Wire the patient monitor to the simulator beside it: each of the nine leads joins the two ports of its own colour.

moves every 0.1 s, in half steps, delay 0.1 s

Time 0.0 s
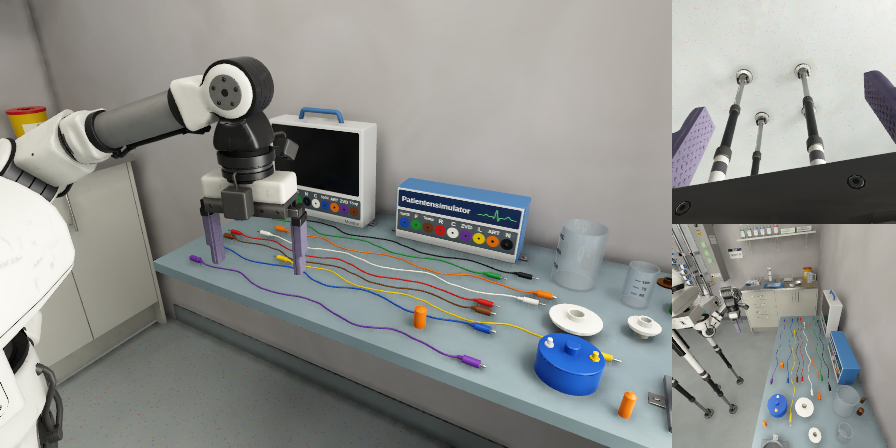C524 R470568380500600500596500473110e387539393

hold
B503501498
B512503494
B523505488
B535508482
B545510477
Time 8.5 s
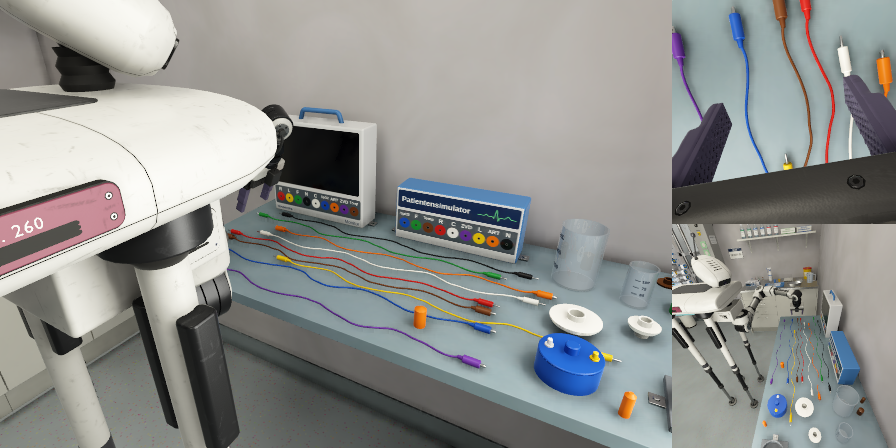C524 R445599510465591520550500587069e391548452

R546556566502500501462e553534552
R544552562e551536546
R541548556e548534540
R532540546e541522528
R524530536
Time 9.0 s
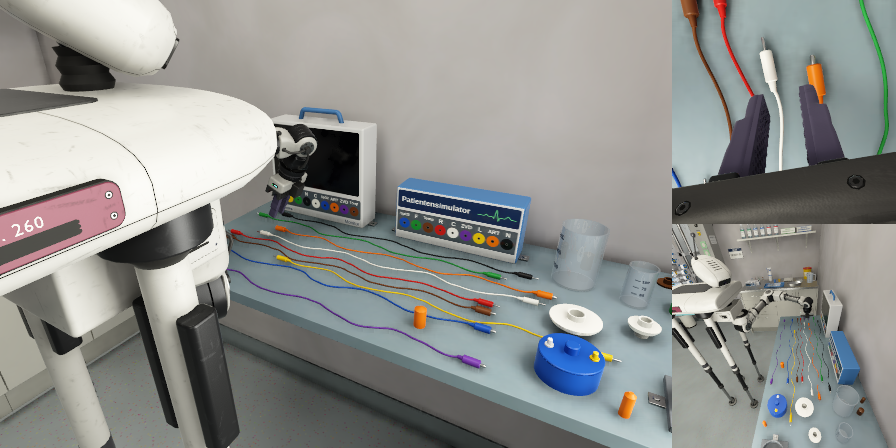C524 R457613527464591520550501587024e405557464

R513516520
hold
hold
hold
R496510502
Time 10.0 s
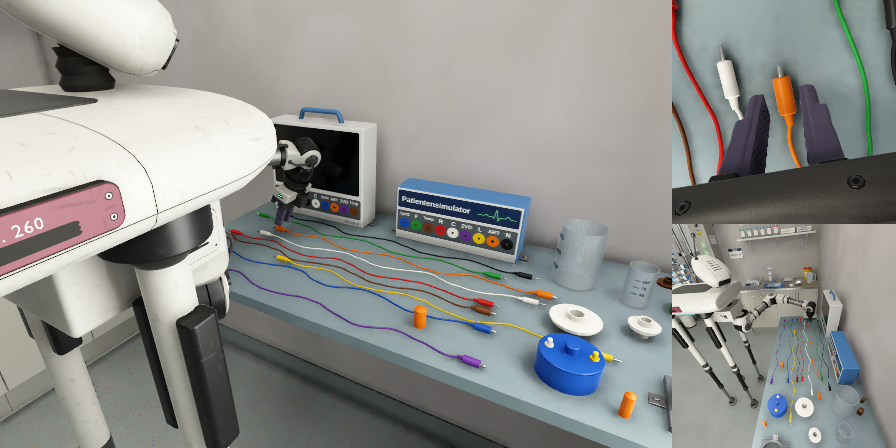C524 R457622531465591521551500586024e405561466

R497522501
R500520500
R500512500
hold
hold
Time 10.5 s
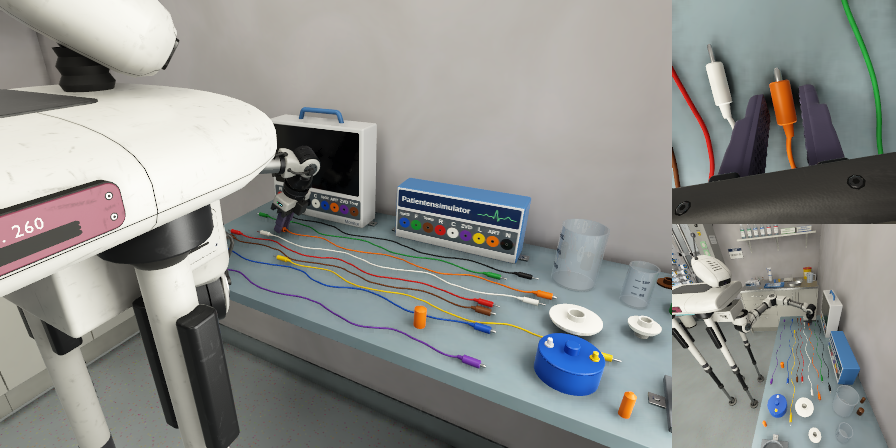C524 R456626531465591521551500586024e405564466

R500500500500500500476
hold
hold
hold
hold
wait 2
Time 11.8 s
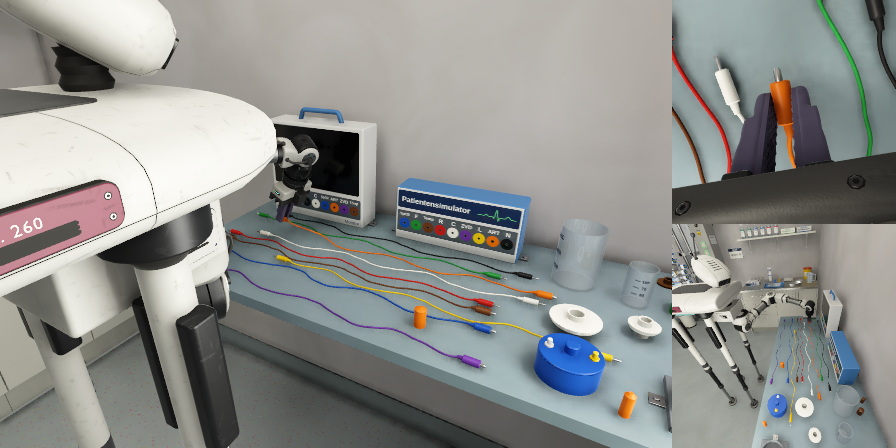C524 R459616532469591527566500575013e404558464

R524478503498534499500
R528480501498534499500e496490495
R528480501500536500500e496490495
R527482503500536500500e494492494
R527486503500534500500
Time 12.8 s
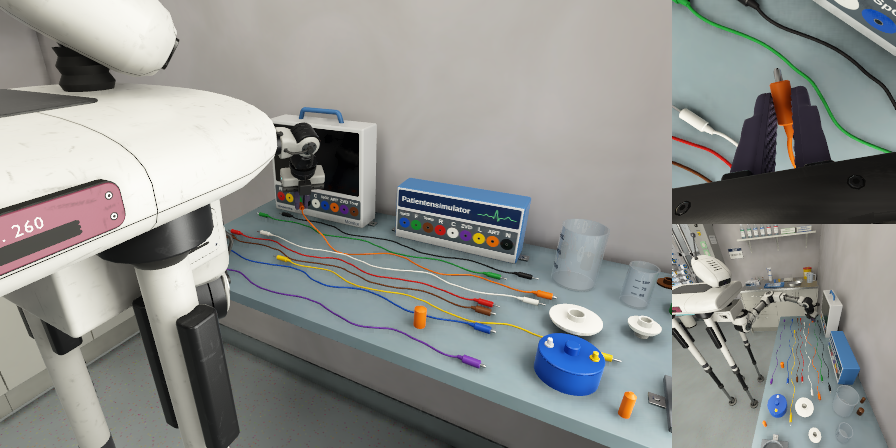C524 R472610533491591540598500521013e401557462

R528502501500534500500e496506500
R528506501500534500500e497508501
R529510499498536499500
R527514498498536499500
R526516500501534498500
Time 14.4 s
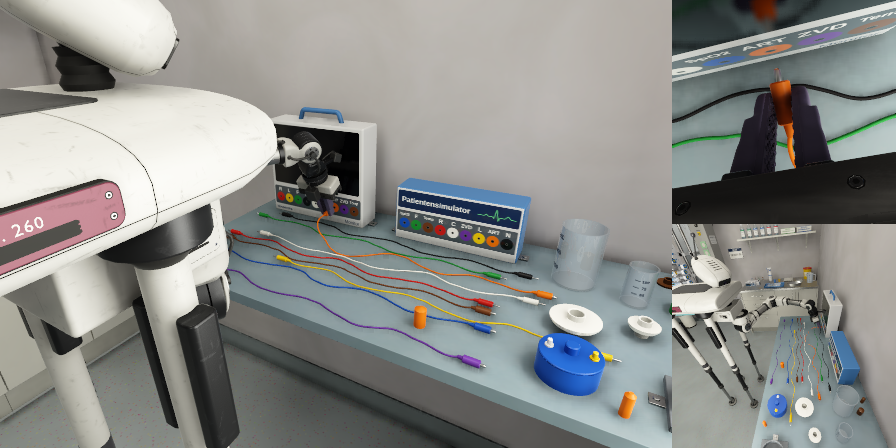C524 R491616536521591535585500448013e403568466

hold
R504498509
R507496516
R509498515
R509498512
R506500513500500500500
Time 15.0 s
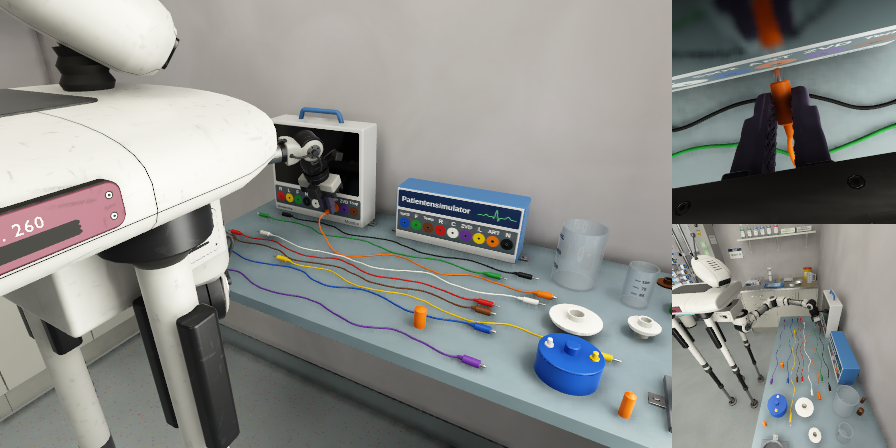C524 R492615539521591535586500448013e406568468

R508500514
R510500518
R514500523
hold
hold
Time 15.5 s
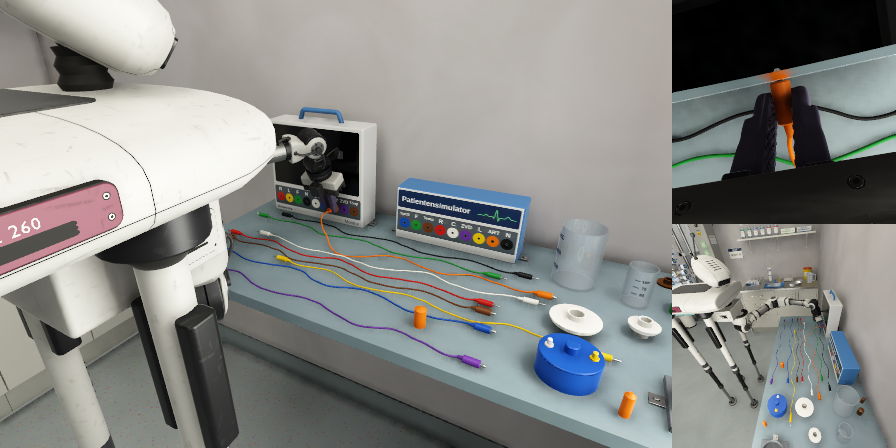C524 R493615541520592533585500448013e409569469

R503500507
R500500500
R498500499
hold
hold
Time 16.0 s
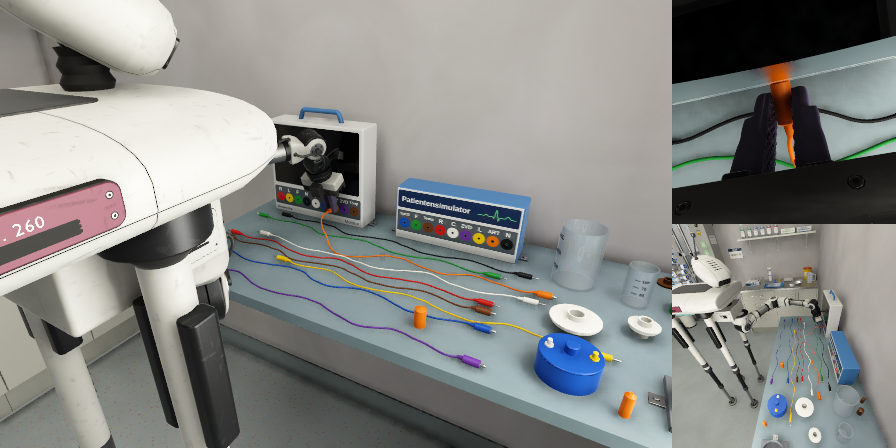C524 R493615541521591535585500448013e408569468

hold
hold
R498498499
R497498498
hold
hold
R498498496500500500511
hold
hold
R497498498499500502500
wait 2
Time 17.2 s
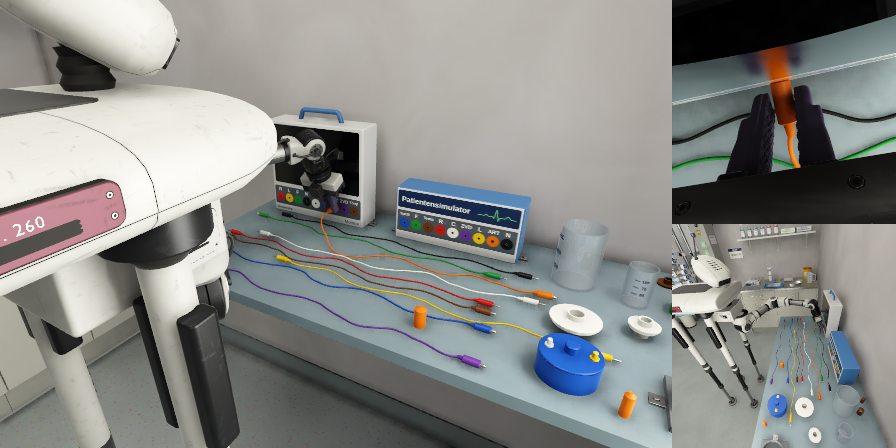C524 R493615540521591535585500448024e408569468

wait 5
R502500501
hold
hold
hold
R492482490500496500500e493480493
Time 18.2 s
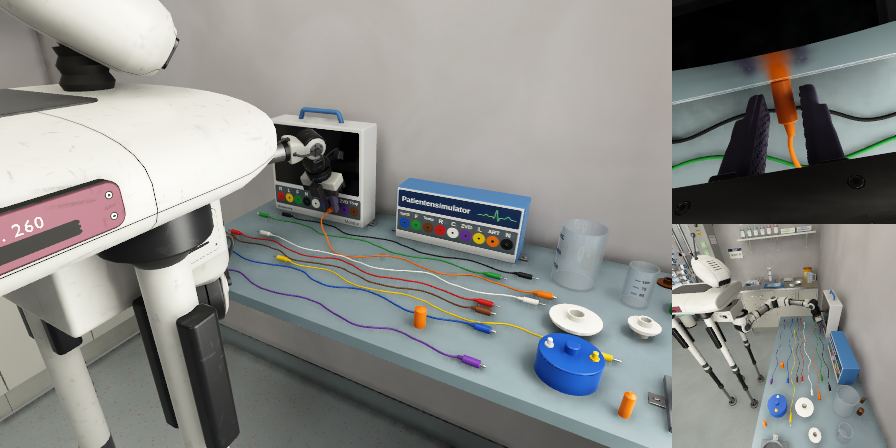C524 R493615541521591535585500448024e408569468

R485464483501490498500
R474466493504480498500
R464482508504472498516
R459496517506468499500
R458498518506466499500
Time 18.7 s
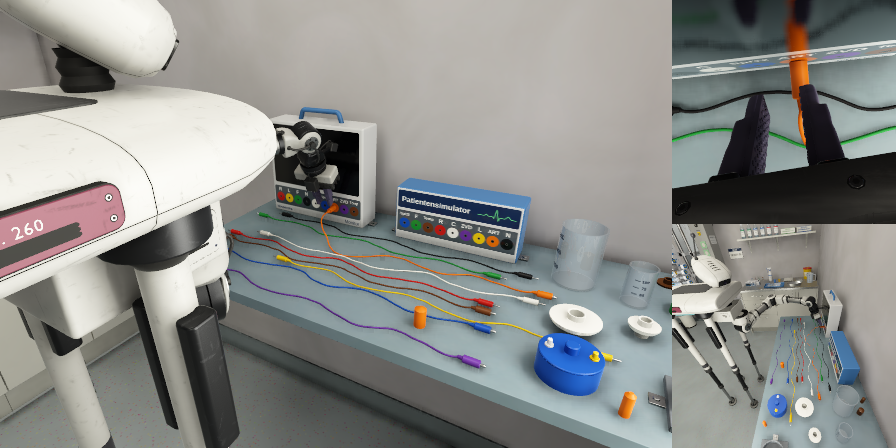C524 R486609540516590540593500463024e403564465

R457498520507466497500e489484491
R457498523508466498500
R460500522507466500500
R460500522507466500500
R459502524507466500500
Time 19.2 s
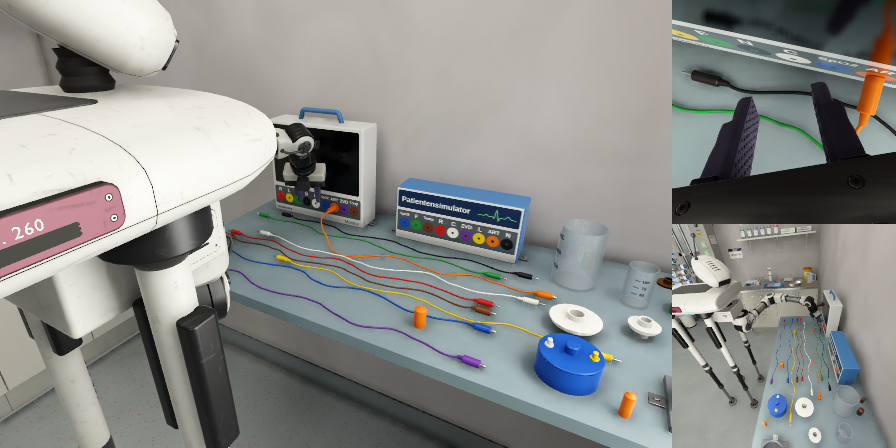C524 R475609546503587549600500495040e401561464

R457508523507468500500
R460518522506468501500e505498503
R460526522508466503500e508500505
R460532522508466503500e508506505
R461534521506470501500
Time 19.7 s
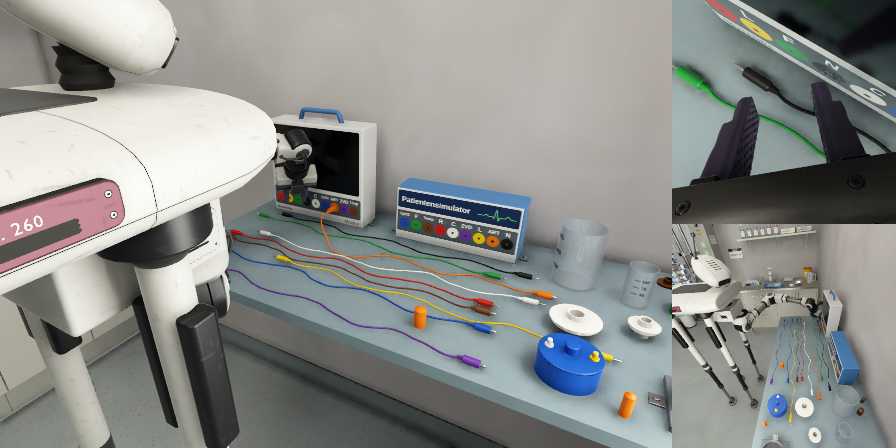C524 R464613552486584553596500526040e403562465

R469526516503476502500
R480518509503484502500
R491510504502492501500
R497504501
hold
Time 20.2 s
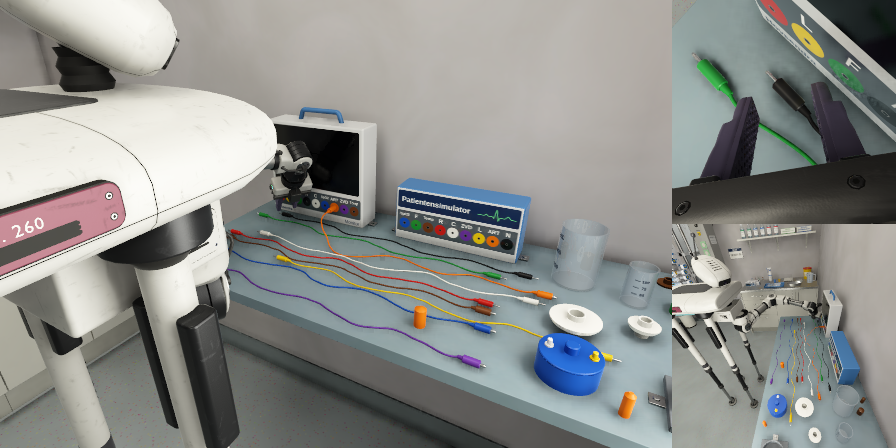C524 R458619555476582552591500542040e404564466

hold
R500508507500500500496
R499518513
R498524511
R499522506
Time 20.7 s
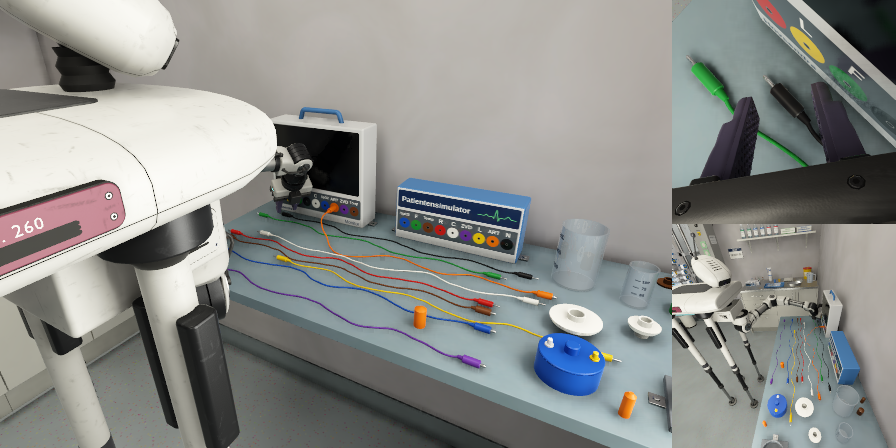C524 R458622557476582552591500542040e405566467

R499520502
R500518500
R500512500
hold
hold
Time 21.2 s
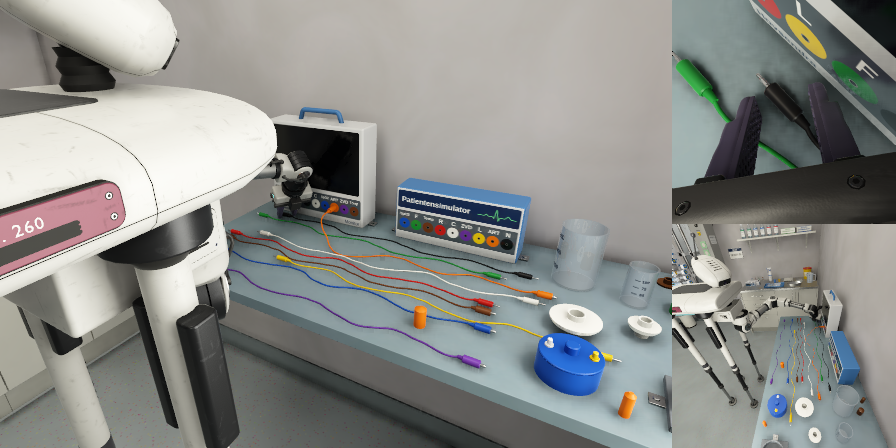C524 R458626557476582552591500542036e405569467

R500500500500502500464
hold
hold
hold
hold
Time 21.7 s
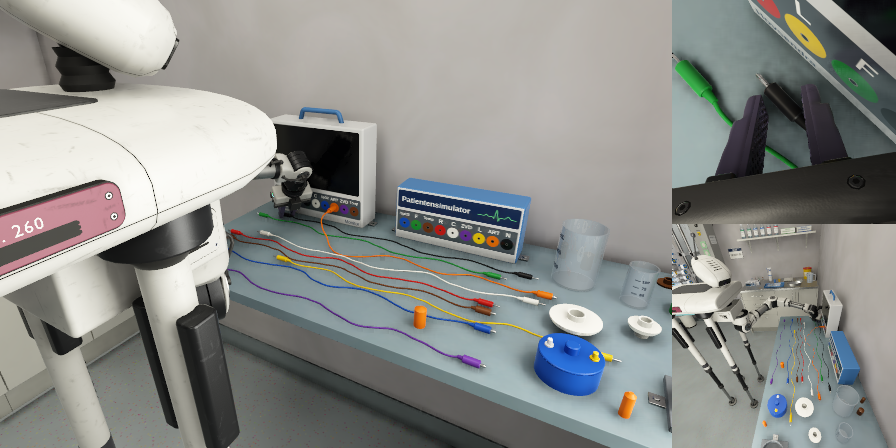C524 R458626557476582552591500541013e405569467

hold
hold
hold
R500476500500504500500e498482496
R501452498500510500500e490468489
R506442494500520500500
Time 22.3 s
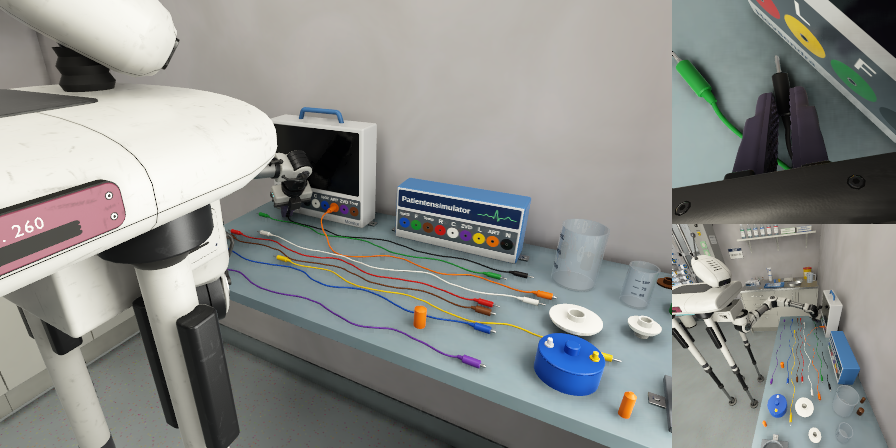C524 R458622557477582553592500539011e404565466

R511448490500530500500
R512458489500534500500
R513466487500534500500
R514474485500534500500e472490480
R511482486500534500500e472494480
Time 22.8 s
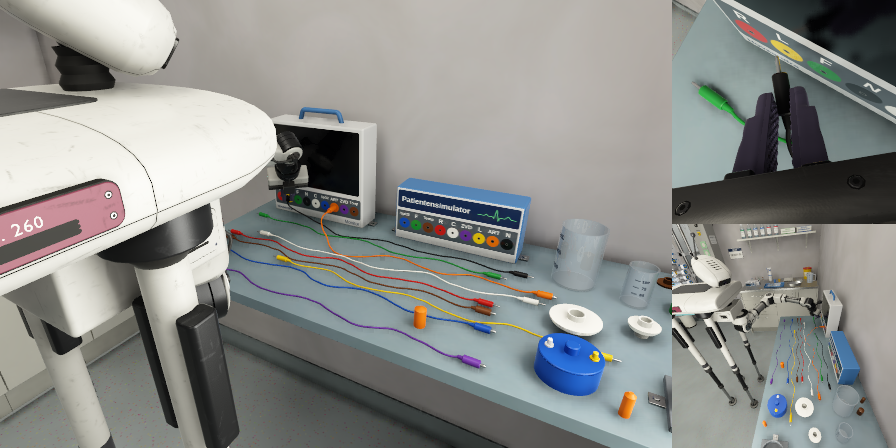C524 R461610554493582557599500511011e396561461

R511490486498534499500e473504483
R512498484498534499500e473512486
R512506484500534500500e473514486
R512512484500534500500
R512518484498534499500
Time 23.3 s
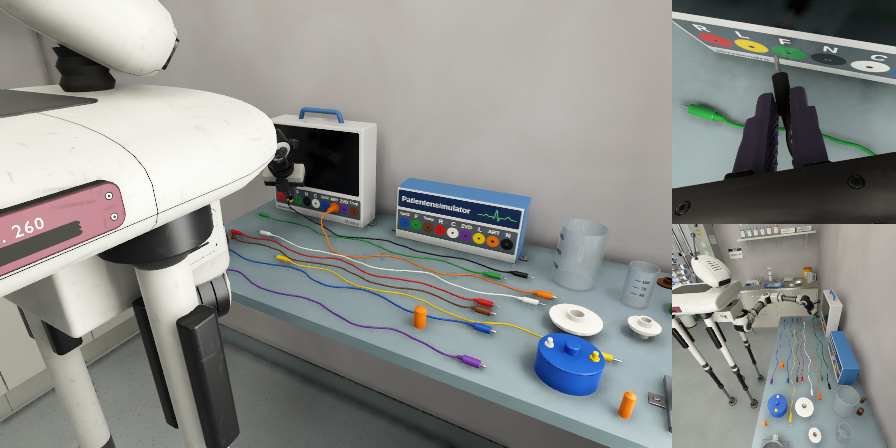C524 R464609550512582556598500479011e389564457

R514522485498534499500
R513524487500532500500
R514520492500530500500
R516514505500522500500e502512504
R515506517500512500500
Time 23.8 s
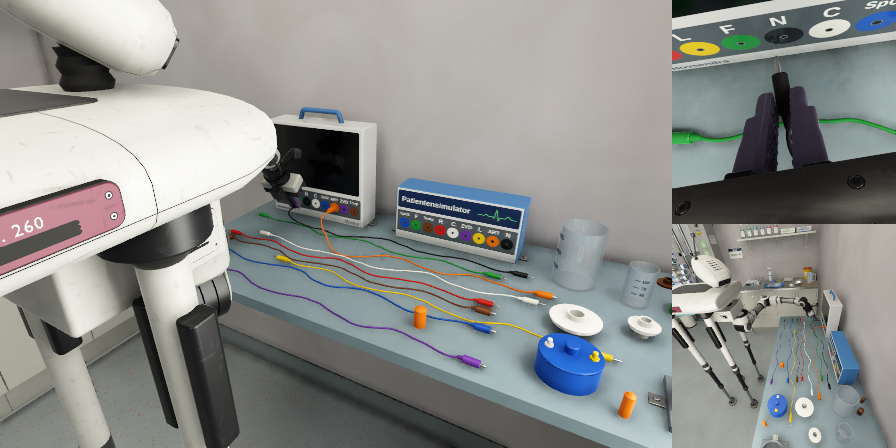C524 R468614547528582550587500451011e386571456

R510502514
R504500505
R500500500500500500500
hold
hold
hold
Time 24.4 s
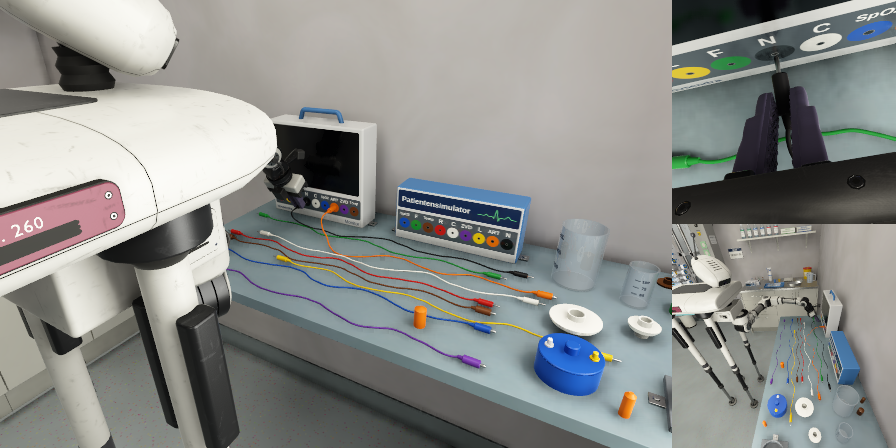C524 R469615549530582549586500448011e388571457

hold
R496500495
R494500491
R495498492
hold
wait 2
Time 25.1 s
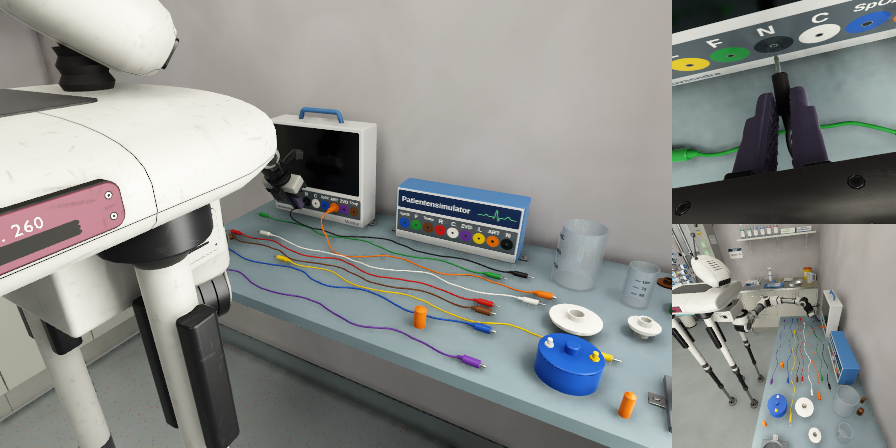C524 R469615548530582549586500448011e387571456

R502500504
R506498509500498500500
R508498510
R507500511
R508500514
R509500515
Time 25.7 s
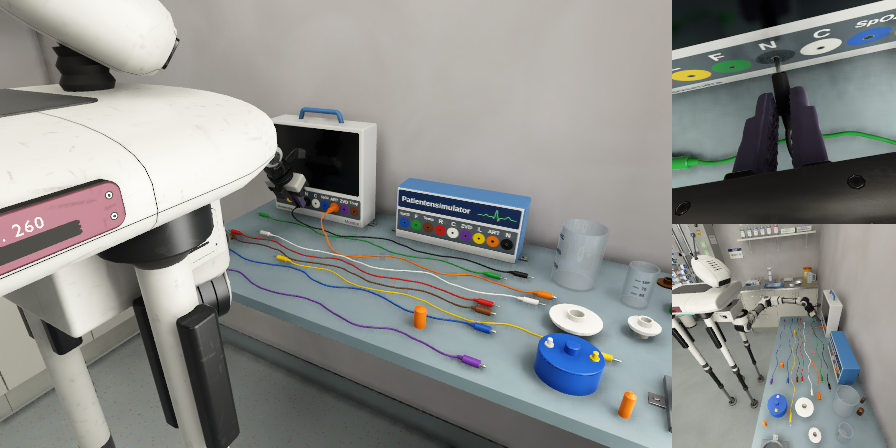C524 R470614550529582549586500449011e390571458

R509500512
R505500508503500499500
hold
hold
R502500504
R502500501501500498513
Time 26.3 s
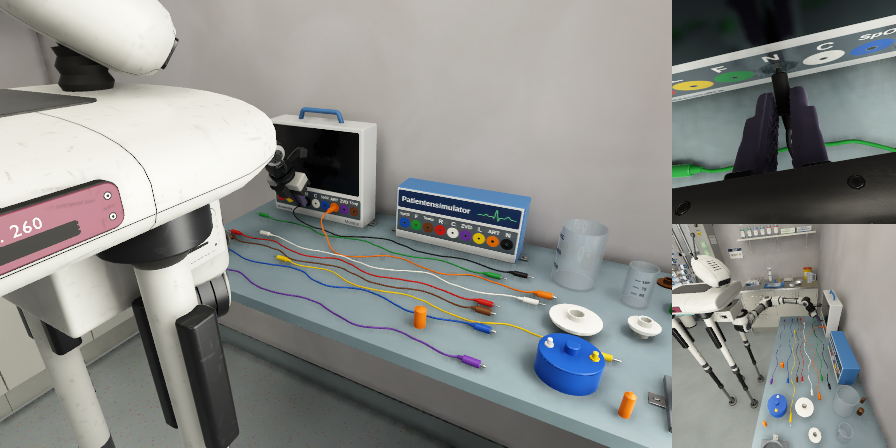C524 R471614551529582549586500449011e390571459

R500500500
hold
hold
hold
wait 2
R501502503496500502500
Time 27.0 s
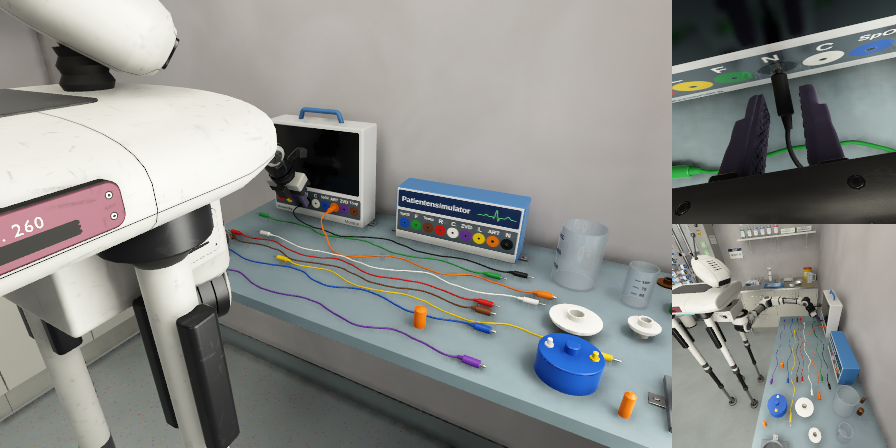C524 R471614551529582549586500449024e390572459

R502502504489500507500
R502502504484500511500
R502502504481502512500e542480524
R502502504485502509500
R502500504489500507500
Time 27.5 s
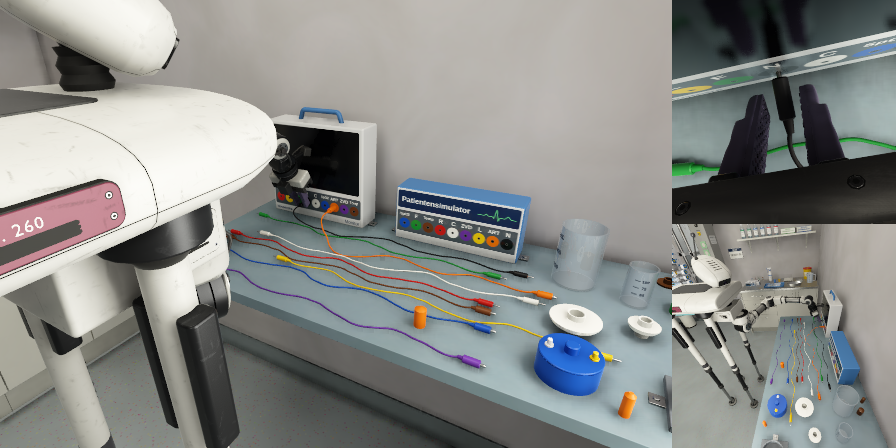C524 R471615552523589538586500448024e398568464

hold
hold
hold
R500500500500500500476
hold
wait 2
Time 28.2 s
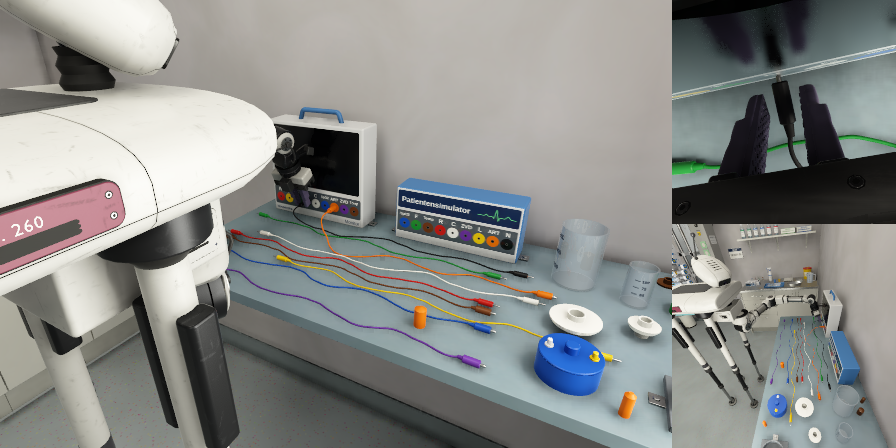C524 R471615552521591535586500448024e400568465

hold
hold
hold
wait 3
R507500511
R514500523
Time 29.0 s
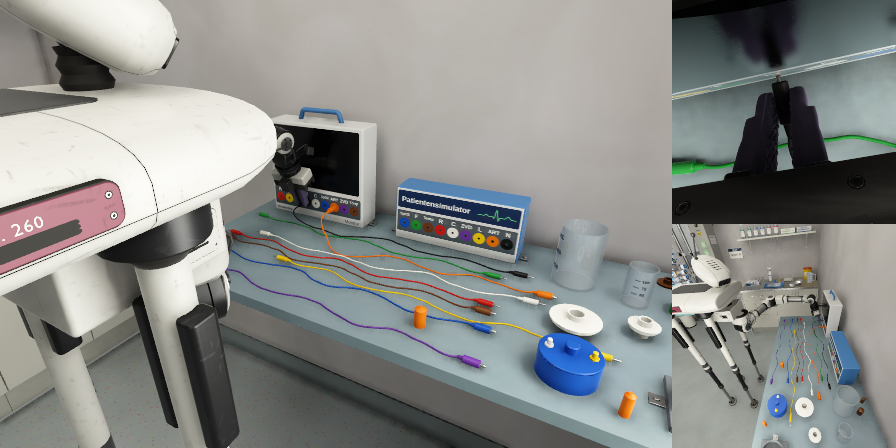C524 R472615553521592534586500448011e401568465

R514500523
R509500515
R505500508
R500500500
R498500499
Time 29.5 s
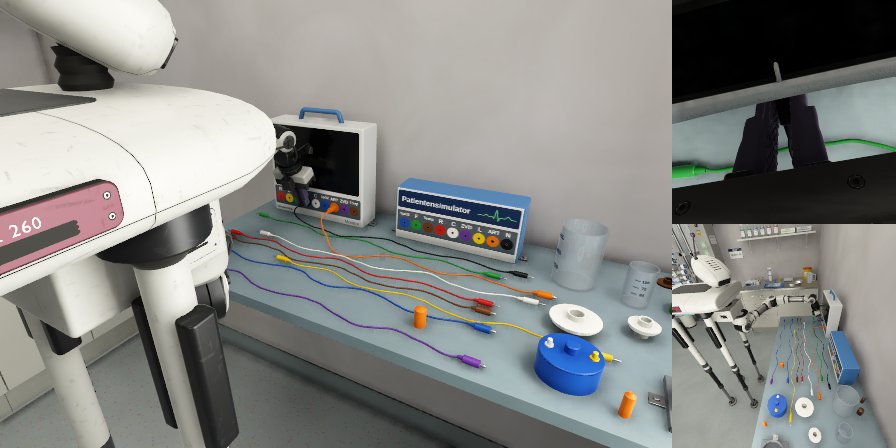C524 R472615554520592534586500448011e402568466

hold
hold
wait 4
R498498499500500500513
hold
hold
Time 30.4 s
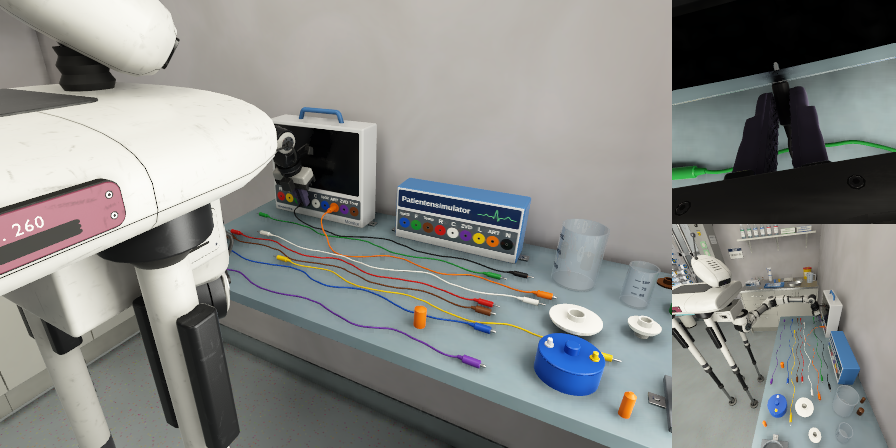C524 R472615554521591535585500448018e401569465

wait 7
R502502501
hold
hold
hold
R493480489500492500500
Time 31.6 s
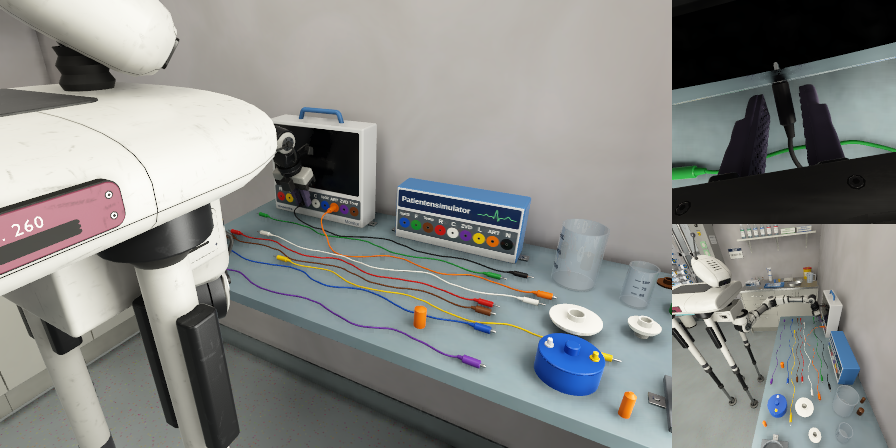C524 R472615554521591535586500448024e401569465

R485462479500484500500e485466486
R482466477500476500500e483464482
R480484478500468500500e485472483
R482496479500464500500e489480488
R482498479500464500500e490480489
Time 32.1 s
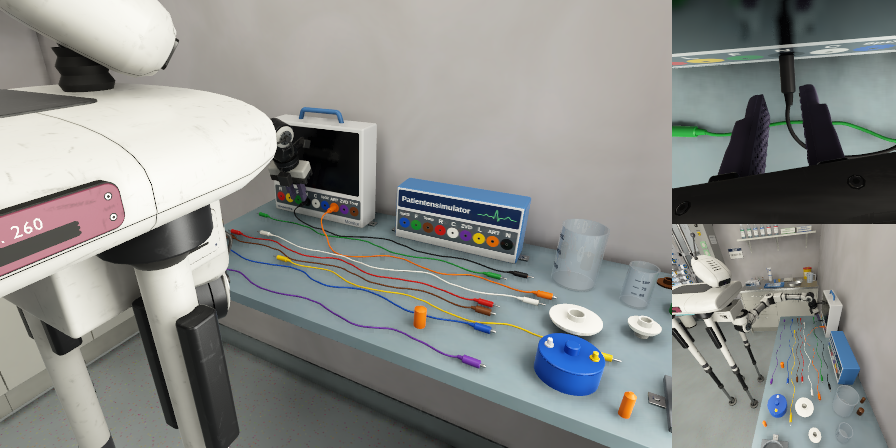C524 R468609549515591538593500464024e398562462

R481500481502466501500e493476489
R479502480500466500500
R479500480500464500500
R482498479500464500500
R483500478500464500500
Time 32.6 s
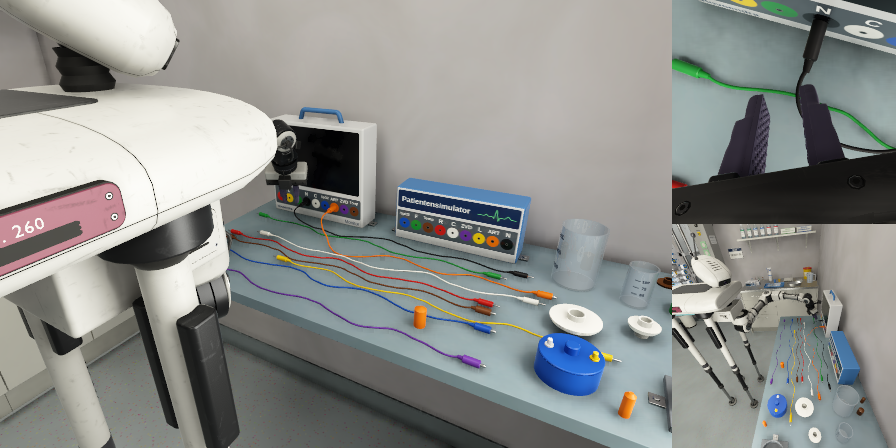C524 R463609543501591541600500497024e396557459

R482500479500464500500
R482500479500464500500
R480500478500464500500
R482502477500464500500e497506501
R483504478500466500500e500512504
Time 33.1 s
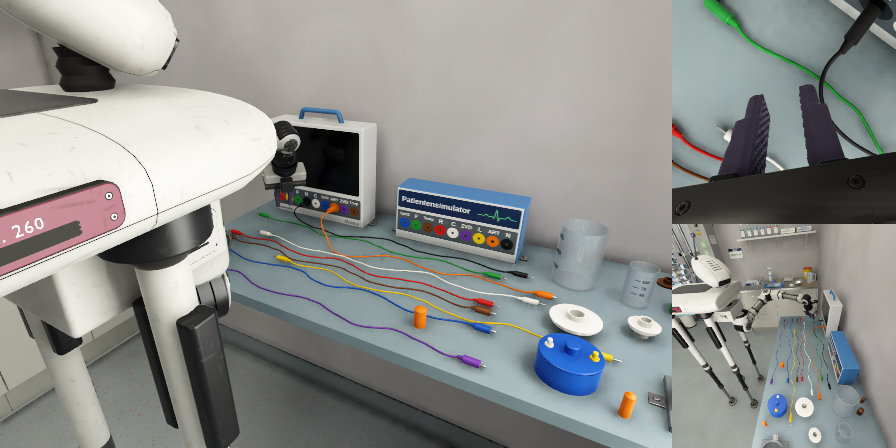C524 R458609537486591539594500534024e396554458

R483510478500466500500
R483514478500464500500
R482518477500464500500
R482522477499464502500
R482524477499464502500e505500503
